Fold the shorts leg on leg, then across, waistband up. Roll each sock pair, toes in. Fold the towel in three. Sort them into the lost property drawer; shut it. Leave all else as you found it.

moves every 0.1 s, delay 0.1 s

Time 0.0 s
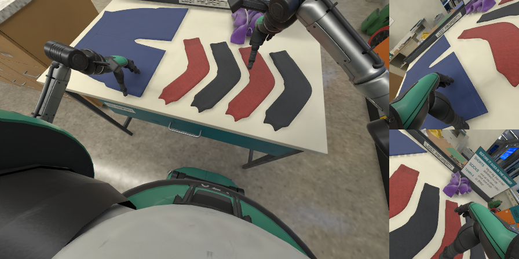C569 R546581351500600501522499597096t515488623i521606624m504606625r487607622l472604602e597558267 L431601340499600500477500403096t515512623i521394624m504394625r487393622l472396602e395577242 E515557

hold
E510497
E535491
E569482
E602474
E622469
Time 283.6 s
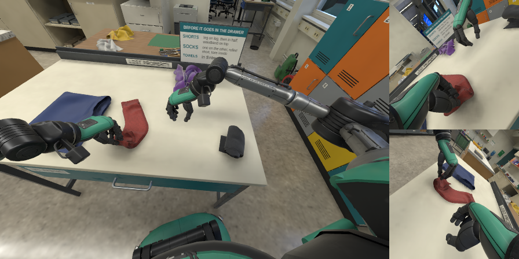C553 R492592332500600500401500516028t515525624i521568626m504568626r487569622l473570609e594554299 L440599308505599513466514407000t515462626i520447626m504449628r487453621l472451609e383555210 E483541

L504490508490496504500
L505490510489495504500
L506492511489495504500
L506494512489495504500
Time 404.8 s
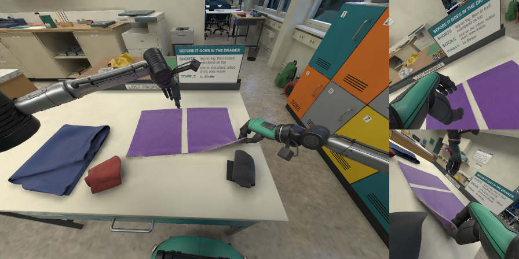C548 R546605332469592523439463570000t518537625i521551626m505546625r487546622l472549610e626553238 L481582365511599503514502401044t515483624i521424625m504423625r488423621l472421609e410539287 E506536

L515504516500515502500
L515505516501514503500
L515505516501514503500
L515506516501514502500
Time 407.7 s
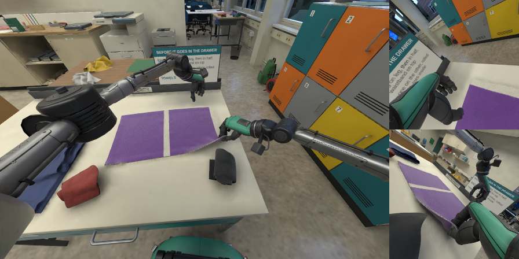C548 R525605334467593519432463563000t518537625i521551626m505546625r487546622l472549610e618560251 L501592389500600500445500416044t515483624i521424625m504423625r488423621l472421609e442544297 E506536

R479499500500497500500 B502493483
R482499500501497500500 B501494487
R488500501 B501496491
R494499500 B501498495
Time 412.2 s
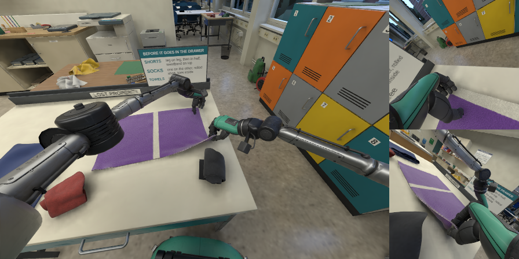C548 R516605334466592518429462560000t518537625i521551626m505546625r487546622l472549610e614563257 L502611387500600500445500416043t515482625i521425625m504425626r488424621l472422609e445553296 E506536

Li500504500m500505500r500504500l500505500
Lt500496500i500504500m500505500r500504500l500505500
Lt500496500i500504500m500505500r500504500l500505500
Lt500495500i500504500m500505500r500504500l500505500
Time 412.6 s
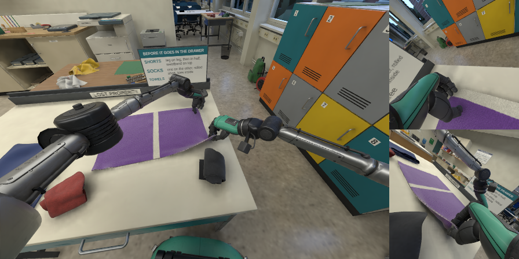C548 R516605334466592518429462560000t518537625i521551626m505546625r487546622l472549610e614563257 L502611387500600500445500416031t515477624i521430625m504432625r488429621l473430609e445553296 E506536

L499504500t500495500i500504500m500505500r500504500l500505500
Lt501494500i500504500m500505500r500504500l500505500
Lt501494500i500504500m500505500r500504500l500505500
Lt500493499i500504500m500505500r500504500l500505500
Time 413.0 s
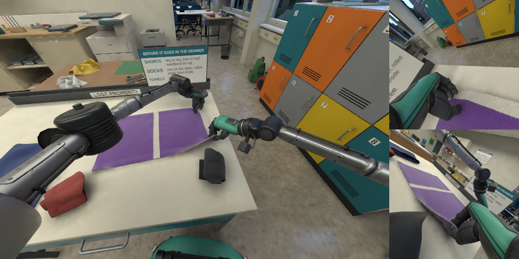C548 R516605335466592518429462560000t518537625i521551626m505546625r487546622l472549610e614563257 L502611387500600500445500416021t515473625i521436625m504438625r488435621l472437609e445553296 E506536

Lt500493499i500504500m500505500r500504500l500505500
Lt500493500i500504501m500505500r500504500l500505500
Lt500494500i500504501m500506500r500504500l500505500
Lt500493500i501505500m500506500r500504500l500505500
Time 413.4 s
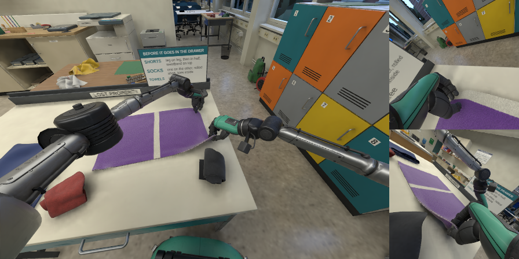C548 R516605335466592518429462560000t518537625i521551626m505546625r487546622l472549610e614563257 L502611387500600500445500416012t515469625i520441626m504443626r488440621l472444609e445553296 E506536

L499504500t500497499i501507499m501507499r500504500l500505500
Li500506500m501507499r500504500l501505500
Li500505500m500507499r500504500
Li500506499m500503499r500504500
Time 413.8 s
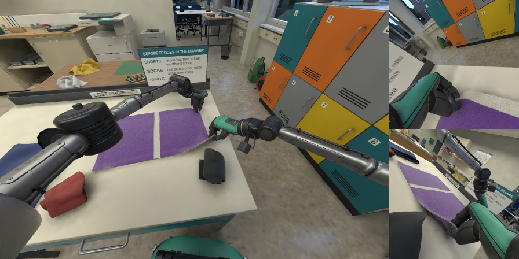C548 R516605334466592518429462560000t518537625i521551626m505546625r487546622l472549610e614563257 L502611387500600500445500416005t515468625i521448626m504449626r488445621l472450609e444553296 E506536

Lt501484496i499506498m500504498r500507500
Lt503470489i498512494m501507496
Lt505460481i498517491m501511494
Lt505466482i499518491m501511494
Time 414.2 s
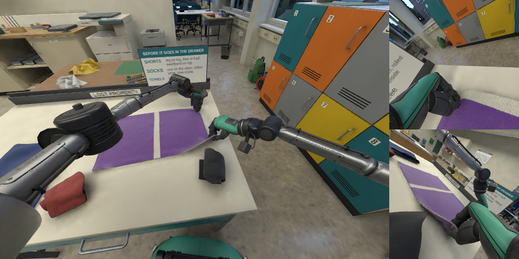C548 R516605334466592518429462560000t518537625i521551626m505546625r487546622l472549610e614563257 L502611387500600500445500416000t514458623i519452625m504453624r488452621l473451609e444553296 E506536

hold
L500503499
L500504499
Li497521489
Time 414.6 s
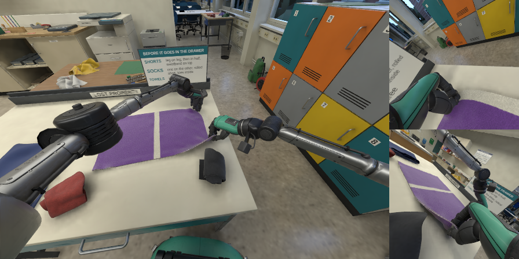C548 R516605334466592518429462560000t518537625i521551626m505546625r487546622l472549610e614563257 L502611387500600501445500416000t515456622i521450626m507454624r488453621l473451609e444553296 E506536

hold
L499504498
hold
hold
hold
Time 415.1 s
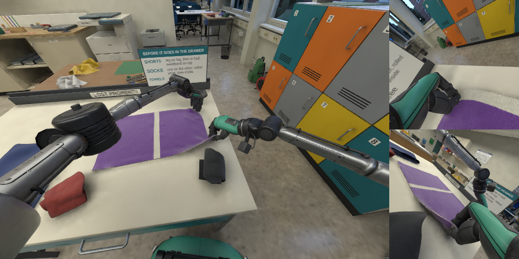C548 R516605334466592518429462560000t518537625i521551626m505546625r487546622l472549610e614563257 L501611387500600501445501416000t516455622i522451625m507454624r488453621l473451609e443553296 E506536

L499504498
hold
L498504498
hold
hold
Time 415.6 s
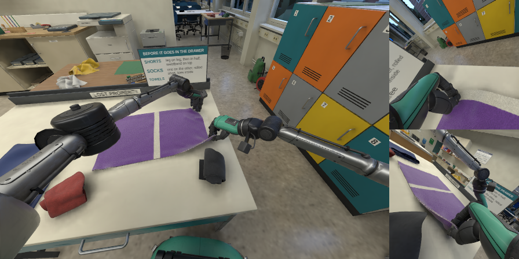C548 R516605334466592518429462560000t518537625i521551626m505546625r487546622l472549610e614563257 L501611386500600501445501416000t516455622i522450625m507454624r488453621l473451609e443553296 E506536

L498504499
hold
hold
L498504499499500500500
hold
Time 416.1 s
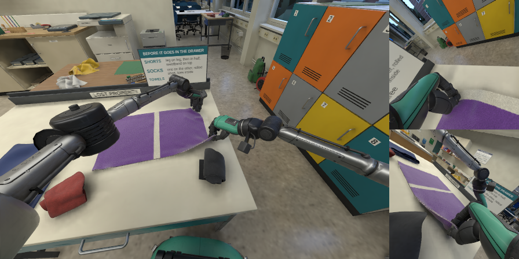C548 R516605334466592518429462560000t518537625i521551626m505546625r487546622l472549610e614563257 L501611386500600501445501416000t516455622i522450625m507454624r488453621l473451609e442553296 E506536

L499505499
hold
L499504499
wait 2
R499498500 L499501499
R499495499499499499500 L498498499500501501500
R498492499498498498500 L498492500500502501500
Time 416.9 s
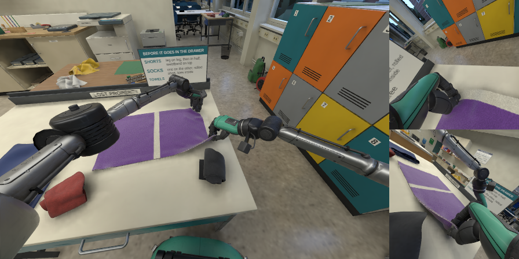C548 R516604334466592518429463560000t517537625i521551626m505546625r487546622l472549610e614563257 L501611386500600500445500416000t516455622i522450625m507454624r488453621l473451609e442553295 E506536

R497489498498497497500 L498486501500502500500
R496487497498496496500 L498481501500502500500
R495485496498495496500 L497480500499503500500
R493485496498494495500 L495480500499504500500
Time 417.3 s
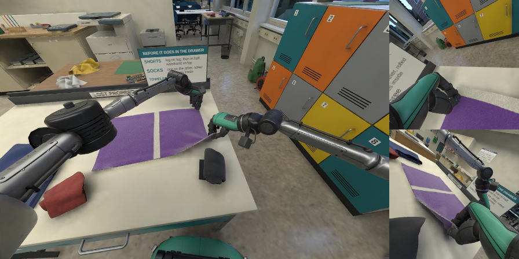C548 R515600333470594514425468557000t518537625i521551626m505546625r487546622l472549610e613560259 L500605386500600500442500418000t516455622i522450625m507454624r488453621l473451609e441551296 E506536

R491485496498492494500 L494480501500505500500
R489485497499491493500 L492481501500506500500
R488485496499490493500 L491482499500507500500i497519490m498505495r500496500l500496500
R488487496499491494500 L489483499500506500500t503478488i497515493m497503497
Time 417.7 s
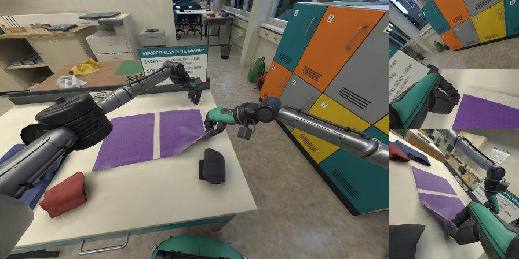C548 R512594331477597509416476549000t518537625i521551626m505546625r487546622l472549610e609557265 L498597386500600500436499423000t516455622i522450625m507454624r488453621l473451609e438548296 E506536

R488488497500493495500 L490485499500505500500t501486493i498511495m497501499
R490491498500495496500 L492489500500503500500t501496497i500506497m499499500
R493494498500496497500 L495493500500502500500t500505501i500501500m500497502
R497497498 L497496500t500505501m500497502
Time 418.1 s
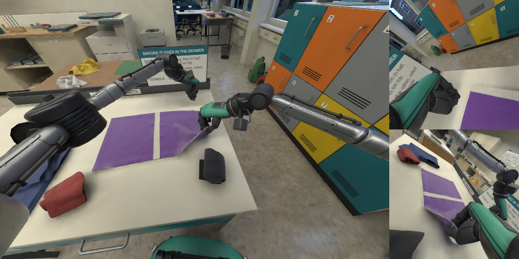C548 R508590330483598507411481541000t518537625i521551626m505546625r487546622l472549610e606556269 L494592386500600500432500427000t514454621i522449625m503452624r488449621l473447609e436547296 E506536

Li500501500
hold
L500500499
Lt502488495i499508497m500504498
Lt504475488i497515493m501508496
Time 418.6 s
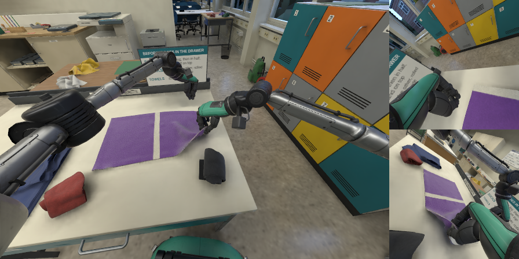C548 R507589330484598507410482539000t518537625i521551626m505546625r487546622l472549610e605555269 L493591386500600500431500427000t514459622i522450626m503450626r488449621l473447609e436546296 E506536

Lt505471484m501508495
L501501499t503487493i498505497m500498499r499493501l498493501
L502501497t501516502i499484502m500486501r499485501l498484502
L504502495t500536505i500467503m500475502r500474501l500475500
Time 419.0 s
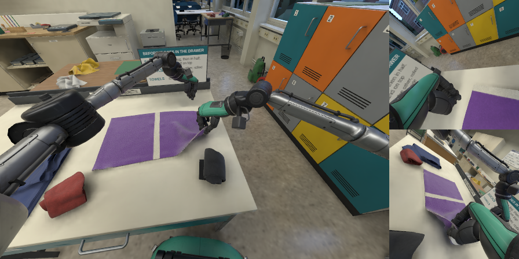C548 R507589330484598507410482539000t518537625i521551626m505546625r487546622l472549610e605555269 L493591386500600500431500427000t514450619i524453624m503450625r488447622l472446610e436546296 E506536

L504503494501501499500t500537505i501471503m500473502r501481500l500480499
L506505493i499480500m501484499l501488499
L506505493501500499500t500509500m501493499r500494499l501494499
L506505493501500499500i499497499
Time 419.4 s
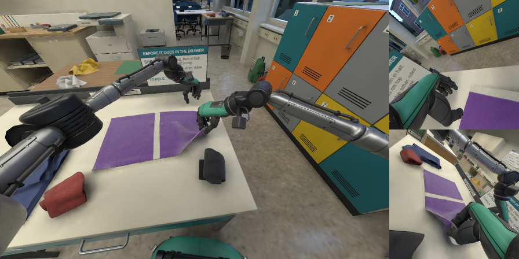C548 R507589330484598507410482539000t518537625i521551626m505546625r487546622l472549610e605555269 L496593383501600501431501428051t513487623i523420627m503421626r488423622l472419610e433548295 E506536

R500499500 L505506493501500498500t501500500i499500499e492502498
L505507493
L504506493501500499500t501499501
L505507493501500499500
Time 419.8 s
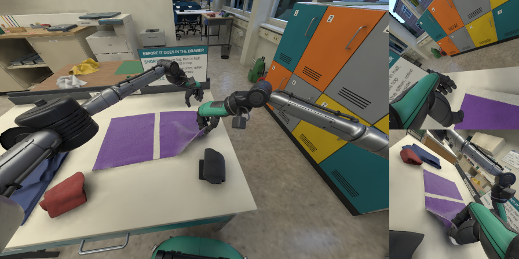C548 R507589330484598507410482540000t518537625i521551626m505546625r487546622l472549610e605555270 L498596381502600502431503428053t514488623i522419626m504420626r488419622l472417609e431550294 E506536

L504507494i500501500
L504507495m500500499
L503508495
L503509495
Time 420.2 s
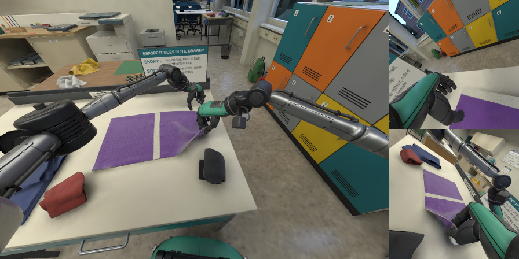C548 R507589330484598507410482540000t518537625i521551626m505546625r487546622l472549610e605555270 L500599378503600503431505428052t515487624i521420626m504420625r488419622l472417609e429551294 E506536

L503509495
L503508495
L503509496
L502509497
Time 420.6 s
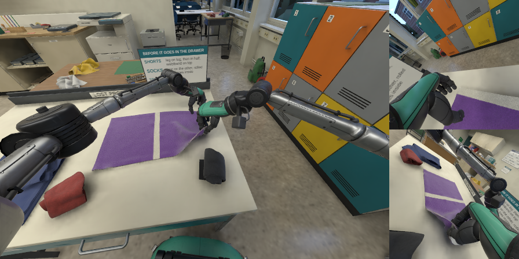C548 R507589330484598507410482539000t518537625i521551626m505546625r487546622l472549610e605555270 L501602376503600503431505428052t515487624i521420626m504420625r488419622l472417609e429553293 E506536

L502508497
L501506498
L501504498
hold
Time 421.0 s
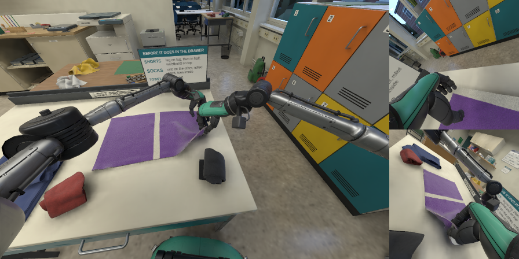C548 R507589330484598507410482539000t518537625i521551626m505546625r487546622l472549610e605555270 L502606376503600503431504428052t515487624i521420626m504420625r488419622l472417609e429555293 E506536

hold
hold
L500502500
L500505500
L500507500501500499500
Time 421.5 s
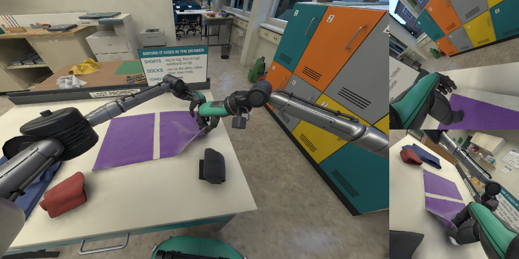C548 R507589330484598507410482539000t518537625i521551626m505546625r487546622l472549610e605555270 L502607375503600503431505428052t515487624i521420626m504420625r488419622l472417609e429555293 E506536

L500506500
hold
hold
L500500500
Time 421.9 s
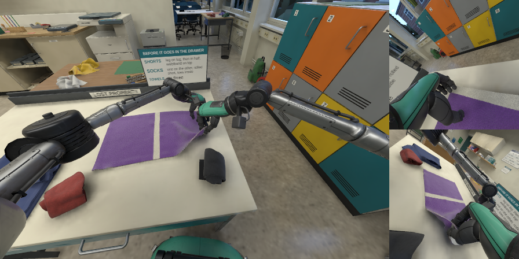C548 R507589330484598507410482539000t518537625i521551626m505546625r487546622l472549610e605555270 L502609376504600504431506428052t515487624i521420626m504420625r488419622l472417609e429556292 E506536

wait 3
L500500500
L500502500
L500503500
L500504500
L500503500
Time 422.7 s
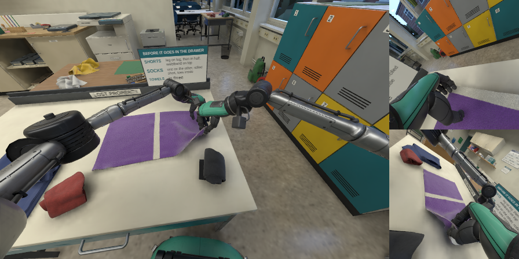C548 R507589330484598507410482540000t518537625i521551626m505546625r487546622l472549610e605555270 L502610376504600504431506428052t515487624i521420626m504420625r488419622l472417609e430557292 E506536

L500504500t500499500
L500504500
L500504499
hold
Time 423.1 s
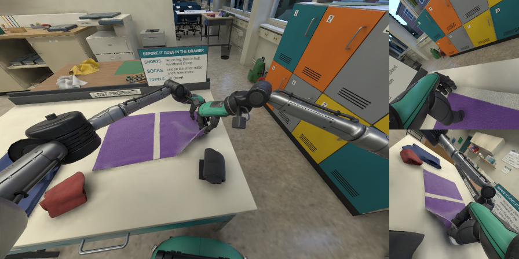C548 R507589330484598507410482539000t518537625i521551626m505546625r487546622l472549610e605555270 L502610376504600504431506428052t514487624i521420626m504420625r488419622l472417609e430557292 E506536

L500505500
hold
Lt501499500
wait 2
L500504500500500500500t501498501
L500505500499500501500
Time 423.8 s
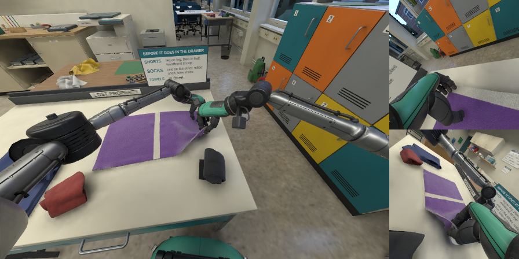C548 R507589330484598507410482539000t518537625i521551626m505546625r487546622l472549610e605555270 L502611376503600504431505428052t515487624i521420626m504420625r488419622l472417609e430557293 E506536

L500505500499500501500
L500506500498500501500
L500506500499500501500
hold
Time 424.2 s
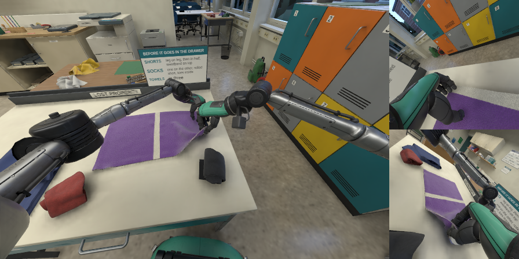C548 R507589330484598507410482539000t518537625i521551626m505546625r487546622l472549610e605555270 L502611376501600501431502428052t515487625i521420626m504420625r488419622l472417609e432556293 E506536

L500505499500500500500t501498500
hold
Li499500499
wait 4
L500505500500500500500
L500505500499500501500i500500501
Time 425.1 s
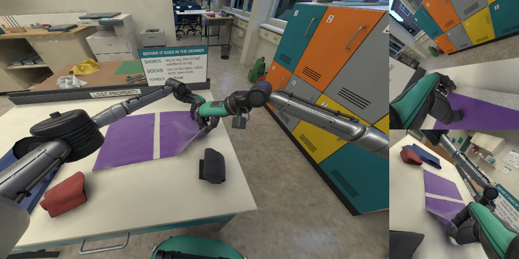C548 R507589330484598507410482539000t518537625i521551626m505546625r487546622l472549610e605555270 L502611376501600501431502428052t515487625i521420625m504420625r488419622l472417609e432556293 E506536

Lt501499500m501499501
Lt501499499
Li501500500
L500506499
